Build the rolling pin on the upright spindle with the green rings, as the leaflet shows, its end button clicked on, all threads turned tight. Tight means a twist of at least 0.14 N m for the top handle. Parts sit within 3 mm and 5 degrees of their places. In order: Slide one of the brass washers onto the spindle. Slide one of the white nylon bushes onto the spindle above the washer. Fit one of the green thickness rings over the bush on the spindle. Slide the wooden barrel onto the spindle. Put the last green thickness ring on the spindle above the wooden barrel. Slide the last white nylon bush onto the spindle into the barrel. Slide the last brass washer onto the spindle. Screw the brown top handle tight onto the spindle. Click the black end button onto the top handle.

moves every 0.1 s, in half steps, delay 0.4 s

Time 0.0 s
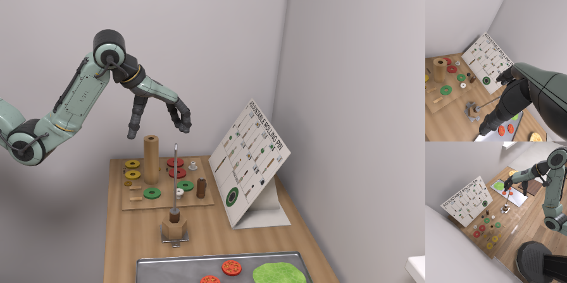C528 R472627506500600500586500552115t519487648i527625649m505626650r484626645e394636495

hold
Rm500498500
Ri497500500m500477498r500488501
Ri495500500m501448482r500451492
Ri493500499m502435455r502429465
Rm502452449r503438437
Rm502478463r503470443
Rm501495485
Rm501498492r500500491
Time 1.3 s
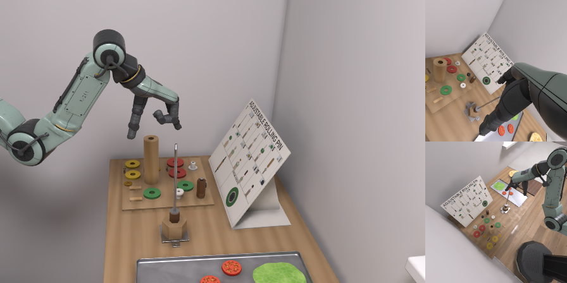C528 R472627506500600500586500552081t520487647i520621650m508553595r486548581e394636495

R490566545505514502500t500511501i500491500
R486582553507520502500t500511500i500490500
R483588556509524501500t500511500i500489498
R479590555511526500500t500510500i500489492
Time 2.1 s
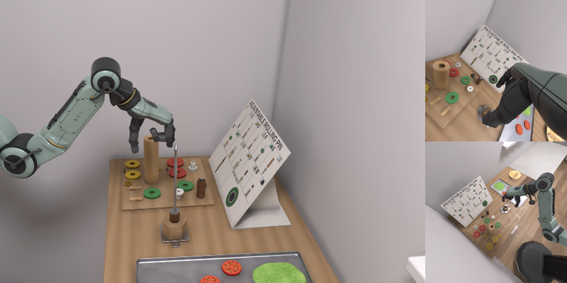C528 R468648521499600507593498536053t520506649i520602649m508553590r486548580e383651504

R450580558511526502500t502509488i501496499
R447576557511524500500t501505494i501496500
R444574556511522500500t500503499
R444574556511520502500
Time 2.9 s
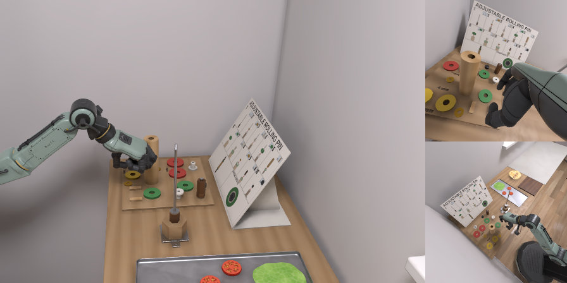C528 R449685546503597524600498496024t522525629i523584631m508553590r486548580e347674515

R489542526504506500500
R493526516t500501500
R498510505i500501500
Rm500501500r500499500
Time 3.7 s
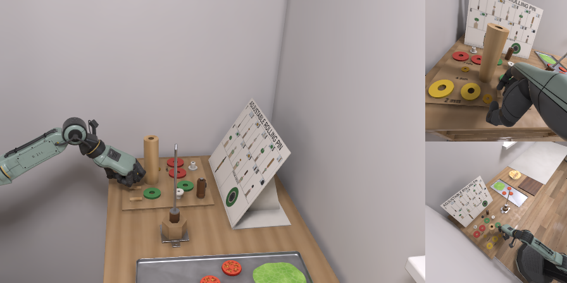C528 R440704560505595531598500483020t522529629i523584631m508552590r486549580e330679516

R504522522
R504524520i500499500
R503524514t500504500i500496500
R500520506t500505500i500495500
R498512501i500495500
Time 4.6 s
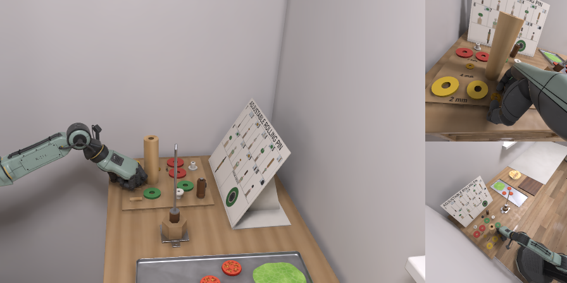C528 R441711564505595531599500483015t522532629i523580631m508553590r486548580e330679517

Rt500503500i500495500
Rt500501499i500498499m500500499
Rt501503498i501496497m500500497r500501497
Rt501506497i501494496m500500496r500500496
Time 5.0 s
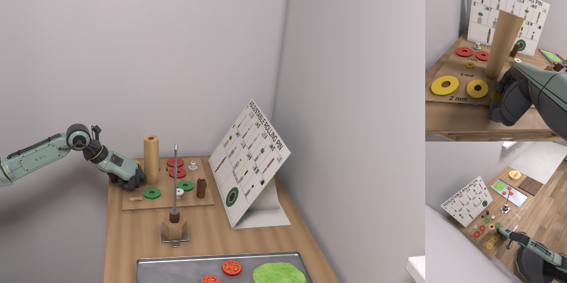C528 R441711564505595531599500483011t522534629i524575631m508553590r486548580e330679517

Rm500500496
Rt500506497i501493497m500500496r500500497
R502494499m500500496r500500497
R502484499m500500496r500500497
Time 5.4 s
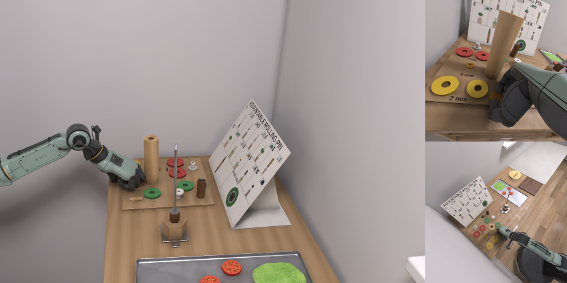C528 R441711564505595531599500483010t522534629i524575631m508553588r486549578e330679517

R503468492500502500500m500500496r500501497
R508454482500506500500m500500496r500501497
R515442466500512500500
R522430453500518500500m500500497r500501497
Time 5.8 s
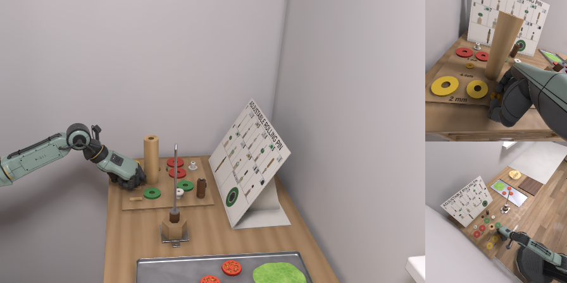C528 R441710564505595531599500483010t523535629i524575631m508553583r486548574e330679517

R526422445498522501500
R527420438498526501500m500501498r500501497
R529420435500528500500
R529424435500528500500r500502499
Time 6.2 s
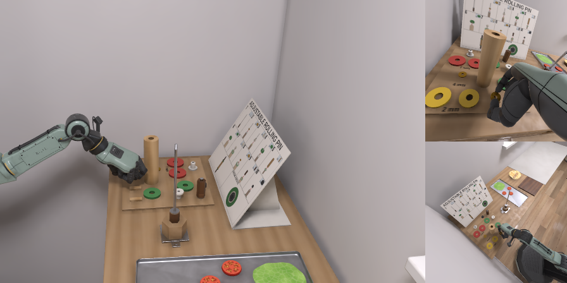C528 R444699559508595530597500476010t523535629i524575631m508553578r486549571e333678517

R530426435498528501500
R532426432498530501500
R534426433499530503500
R536428432498528501500
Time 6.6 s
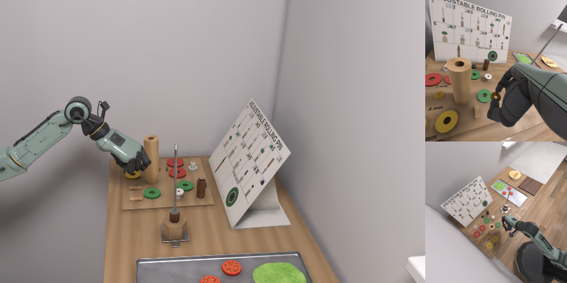C528 R450682545514595529591500458011t523535629i524575631m508554576r486551568e342676518

R539430434498528501500
R539430434500526500500
R539430435500526500500
R541432439498524501500
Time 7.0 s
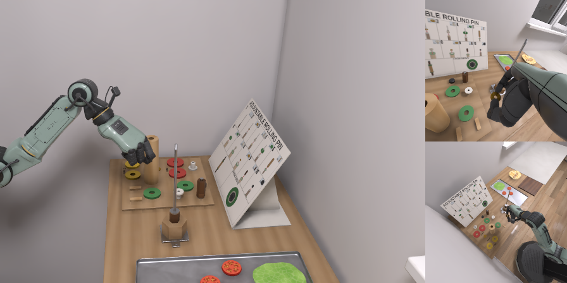C528 R457665530519595525579500439011t523535629i524575631m508554576r486552568e355670518

R540436444498520501500
R537444447498518501500
R534452455499516498500
R532458460499514498500
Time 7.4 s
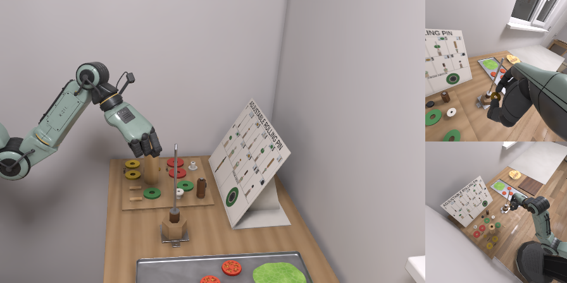C528 R466650515524595521565500424011t523535629i524575631m508554576r486552568e370662517

R528466468
R525476475498504501500
R518488485
R507496495499502498500
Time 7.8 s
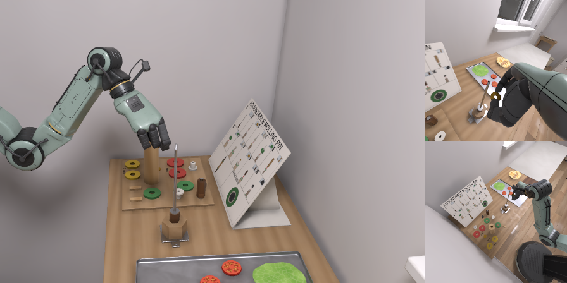C528 R474638504526595517555500416011t523535629i524575631m508554576r486552568e382651514

hold
R498498501
hold
hold
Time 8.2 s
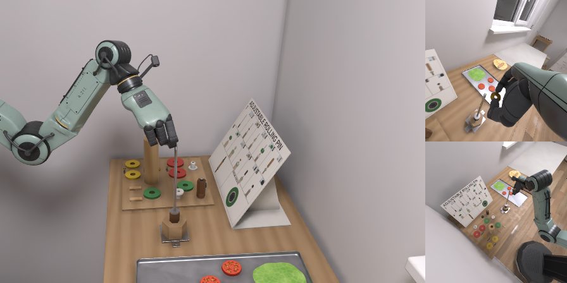C528 R479634499526595516552500415011t523535629i524575631m508554576r486552568e388645512

R511502506
R523502515
R525504516
R522504513t499506497
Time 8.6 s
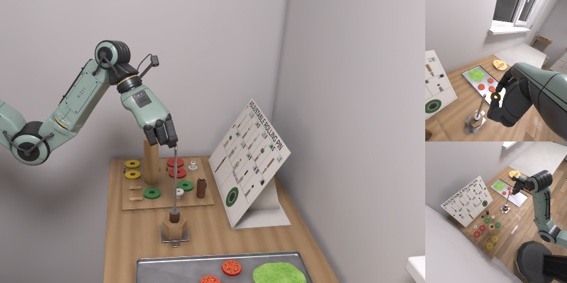C528 R479634499527595516552500414011t523535629i524575631m508554576r486552568e388646512

R516506507
R508506503
R503508503
R501508502
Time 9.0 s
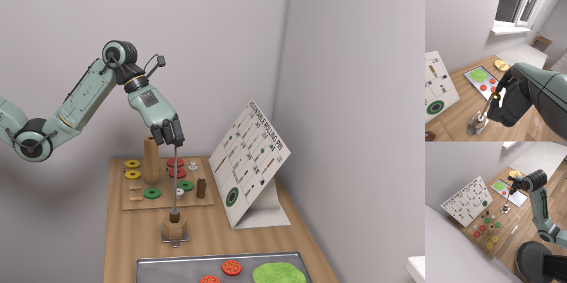C528 R483635502526595516552500414011t523535629i524575631m508554576r486552568e389644513

R500510500
R500510500
hold
R498502501
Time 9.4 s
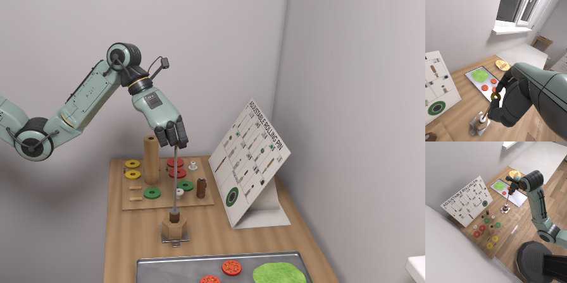C528 R485636503526595516552500414011t522535629i524575631m508554576r486552568e389643514

hold
hold
R500516500
R500538500
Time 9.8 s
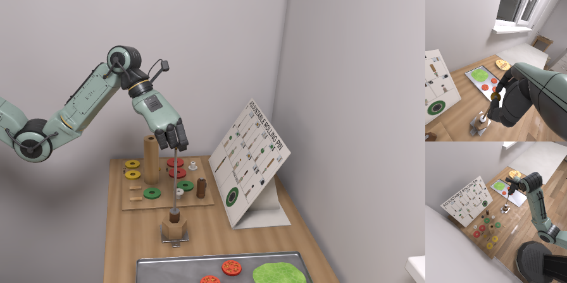C528 R485638503527595516552500414011t522535629i524575631m508554576r486552568e389644514

R500558500
R500572500
R500580500
R500584500
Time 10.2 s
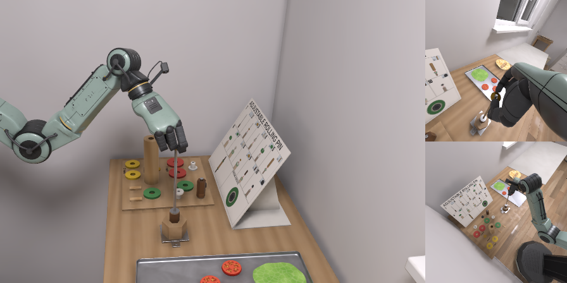C528 R485641503526595516552500414011t522535629i524575631m508554576r486552568e388645514

R498584501
R498584501
R498584501
R500582500
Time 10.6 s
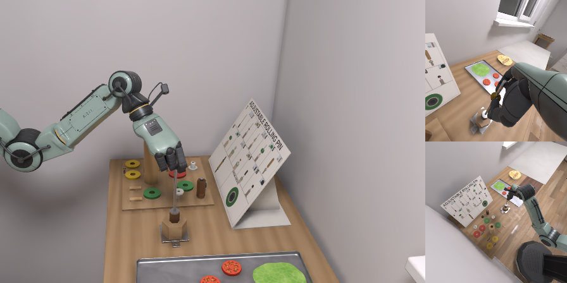C528 R485657503526595516552500414011t522535629i524575631m508554576r486552568e381652513

R500574500
R498564501
R498546501
R500532500
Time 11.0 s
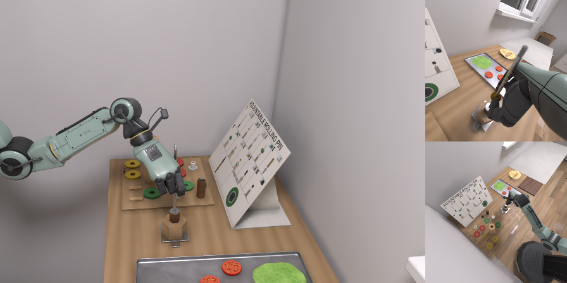C528 R485676503526595516552500414011t522535629i524575631m508554576r486552568e374659513

R500522500
R500516500t499504498i501494497
R500508500t500501499i500498499
Rt500499500i500501500
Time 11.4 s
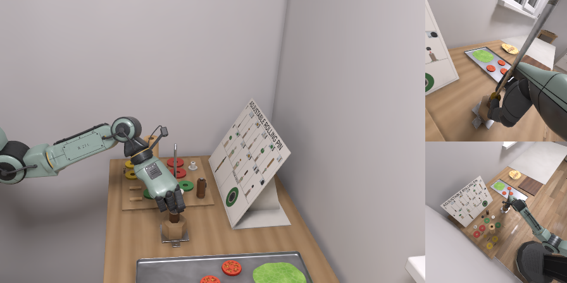C528 R485688503526595516552500414011t522535629i524575631m508554576r486552568e369662513

hold
Rt500498500i500501500
Rt500497500i499505500m500499504r500498503
Rt500494500i499507500m500500507r500497507
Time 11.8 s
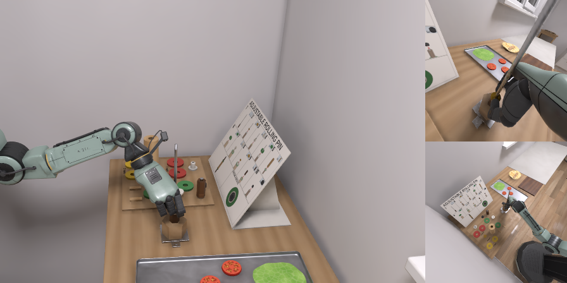C528 R485691503527595516552500414011t522535629i524575631m508554576r486552568e368663513

Ri499507499m500500507r500497508
Rm500500507r500498508
Rt501500500m500499506
Rm500499505r500500503
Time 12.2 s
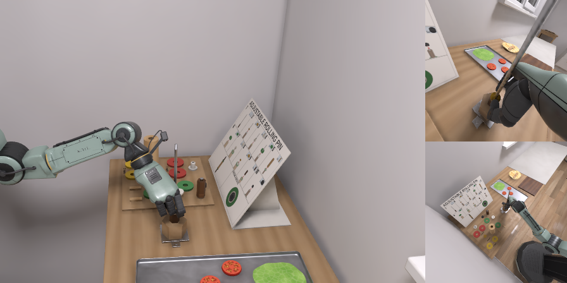C528 R485691503527595516552500414015t522532629i523578631m508553578r486551569e368663513

Rm500499503r500500502
Rm500500502
hold
hold
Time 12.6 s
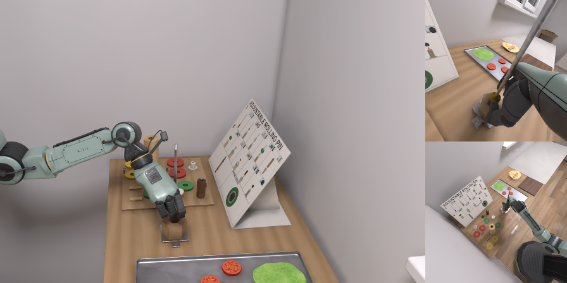C528 R485691503527595516552500414021t522528629i523584630m508553587r486548578e368663513

R489494494
R478488487
R475486486
R478488487
R486492492
hold
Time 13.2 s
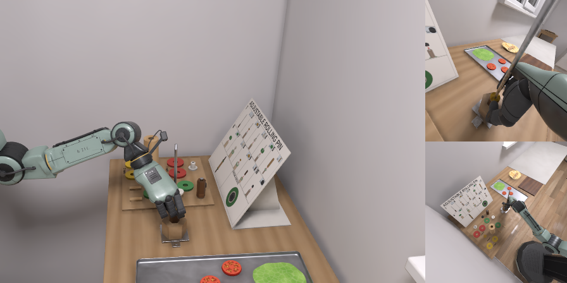C528 R484691502527595516552500414020t523529629i523584630m508553590r486548580e368663512

hold
hold
hold
R499500498t500497504i499504506
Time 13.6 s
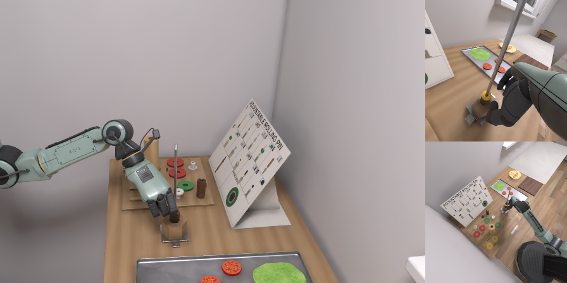C528 R480688500527595516552500414020t523529629i523584630m508553590r486548580e364665511

Rt500487515i497517517
R500500500t499472519i497532518
Rt500466514i498531511
Rt498472505i500523502
Rt498485500
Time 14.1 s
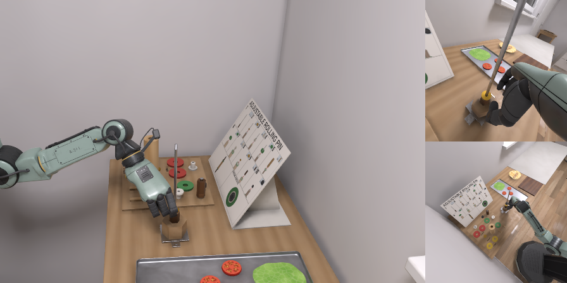C528 R480688500527595516552500414021t523528630i522585632m508553590r486548580e364665511

Rt498494499
hold
Rt499499500
hold
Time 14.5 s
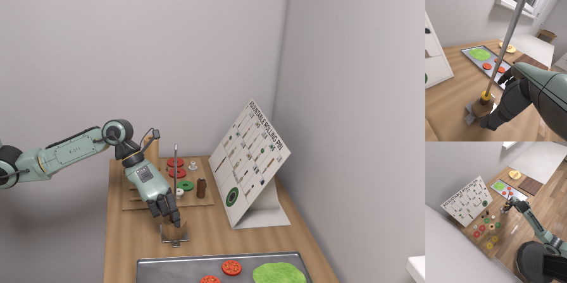C528 R480688500527595516552500414074t522494649i519621649m508553590r486548580e365665511

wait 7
R484492508502498499500t500502501i500496502
R469482519502494499500t500506501i500490501
R454474535504484499500t500509501i500487501
R445472551507478497500t500510500i500488500
R450476564509474496500t500510500i500490500
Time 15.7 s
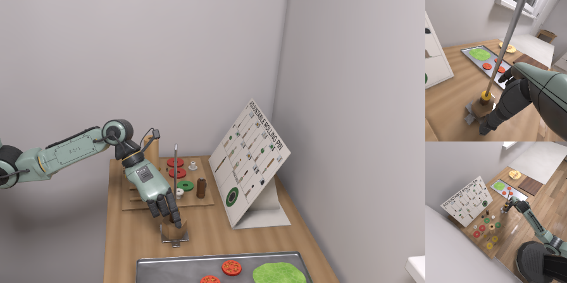C528 R480688500527595516552500414082t519487647i519625648m508553590r486548580e364665511

R465482576509470496500t500510500i500490500
R490490585511468496500t500511500i500489500
R509496591513466495500t500512500i500489500
R527500591513464495500t500512500i500489500
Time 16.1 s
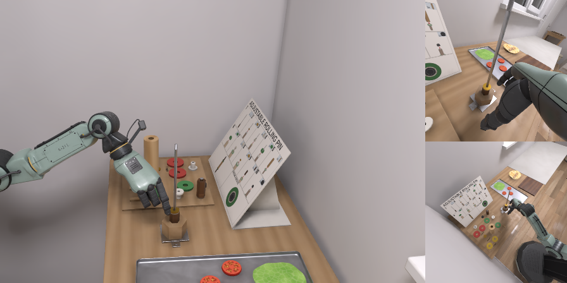C528 R470683507527594522560501420067t520496649i520611650m508553590r486548580e357670512

R538502586513464495500t500511500i500489500
R545504583513464495500t500510500i500489500
R550504579514464492500t500510500i500495500
R554504578514464492500t500510500i500495500
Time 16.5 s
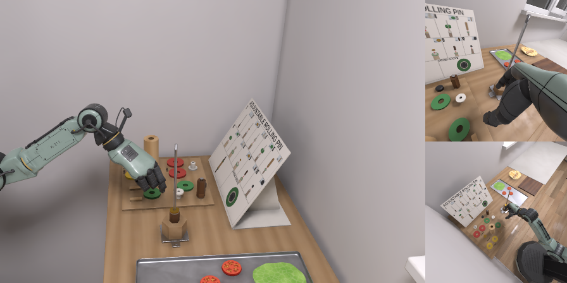C528 R467680526523591534577504437047t520509649i520598650m508553590r486548580e353671514

R558504576512464493500t500499500i500498500
R560504577512464493500t500502499i501492499m500500498r500500498
R558504578512464493500t500501500i500498500m500500501r501500500
R553502576512468493500t500504500i500499500m500500501r500500501
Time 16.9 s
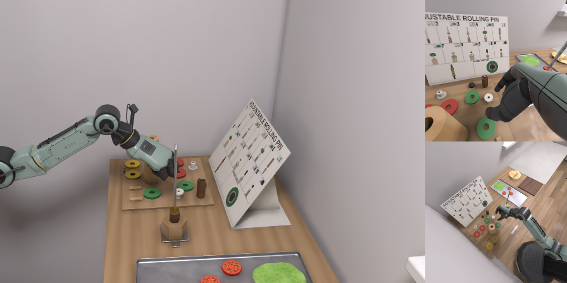C528 R475681545515587548592506461028t520522649i520586650m508553590r486548580e360668516

R550502573512472493500t500504500m500500501r500500501
R541502572510476494500t500501500i500498500
R531500569509480495500t500504499i501494499m500500498r500500498
R521502560505486496500t500501500i499500500m499500500r500501500
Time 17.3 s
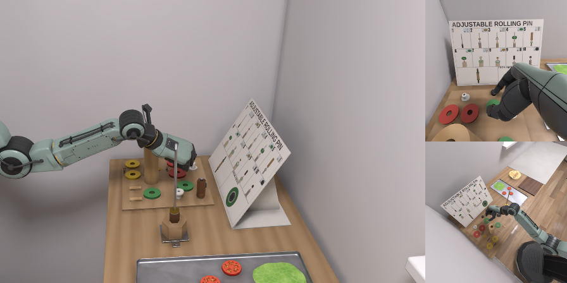C528 R487682563503582557599504488022t520526648i520581650m508552588r487548579e373659518

R514502546504492499500i500502500m500500501r500500501
R506502526m500500501r500500501
R504500509i500501500
R501500502
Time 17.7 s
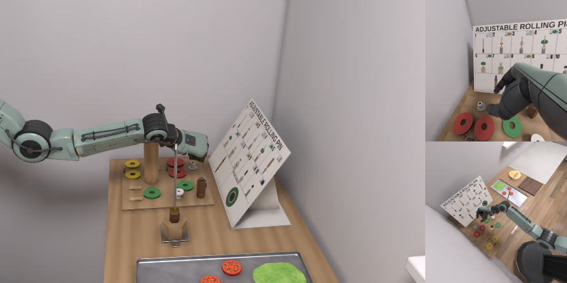C528 R496683579494577563600501508018t520529648i520581650m508552589r487548580e385648522

hold
hold
R500508500e500508500
R500522500e500522500
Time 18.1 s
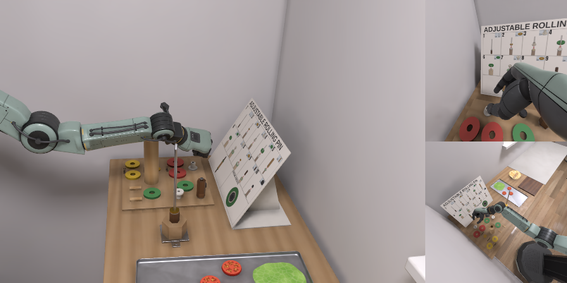C528 R497683585492577564599500512019t520530648i521582650m508552590r487548580e388643524

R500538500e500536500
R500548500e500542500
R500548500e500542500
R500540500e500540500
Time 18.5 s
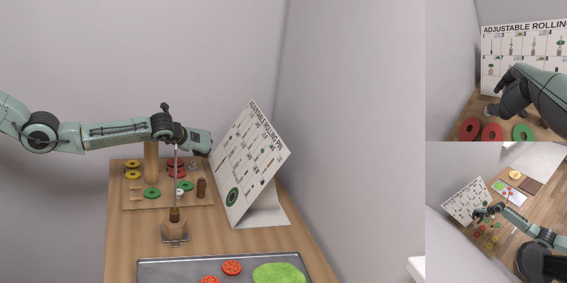C528 R497684585492576564599500512018t520530648i520582650m508552590r487548580e388644524

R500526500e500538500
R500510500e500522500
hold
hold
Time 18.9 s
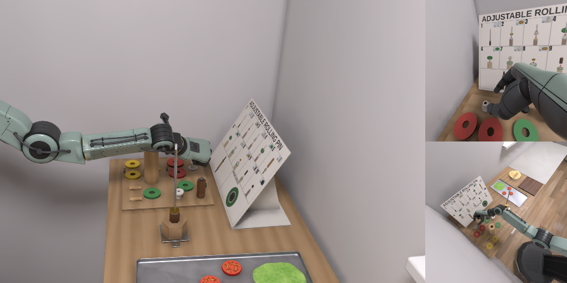C528 R498693585492576564599500512018t520530648i520582650m508552590r487548580e388652524

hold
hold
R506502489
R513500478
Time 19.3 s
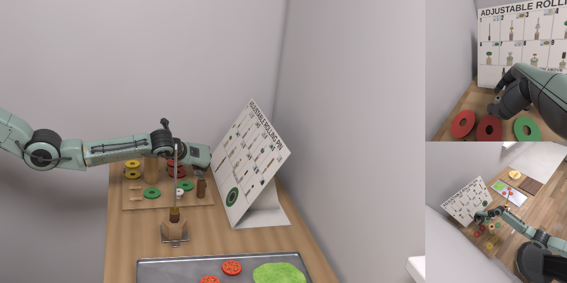C528 R498697585492576564599500512018t520530648i520582650m508552590r487548580e388657524

R517498467
R520500464
R517502467
R513500478
